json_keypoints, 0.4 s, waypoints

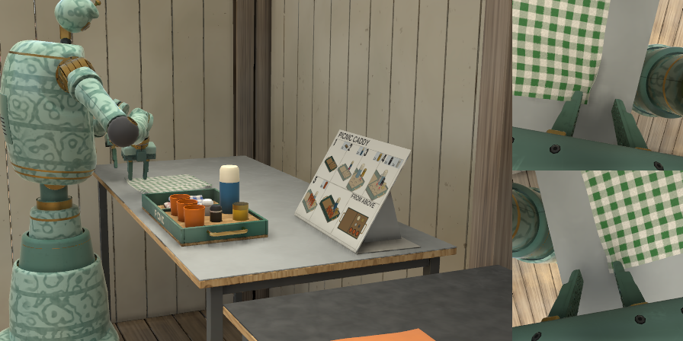R 265 -180 64, 0 28 -96, 100 0 0, 41. L 266 62 64, -1 -28 -96, -100 2 1, 40. Base. Camera -322 -2605 556, 39 90 -19, 92 -39 0
{"right": {"points": [264.5, -213.3, 179.2, 234.1, -179.5, 64.0, 295.2, -179.8, 64.0]}, "left": {"points": [266.9, 95.4, 179.4, 235.5, 62.6, 64.3, 295.8, 61.7, 63.9]}, "base": [0.0, 0.0, 0.000]}

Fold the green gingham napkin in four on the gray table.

{"right": {"points": [278.3, -210.8, 181.9, 248.2, -178.3, 66.2, 309.3, -178.5, 66.5]}, "left": {"points": [279.8, 93.4, 181.5, 248.2, 62.3, 66.0, 308.5, 61.6, 65.4]}}
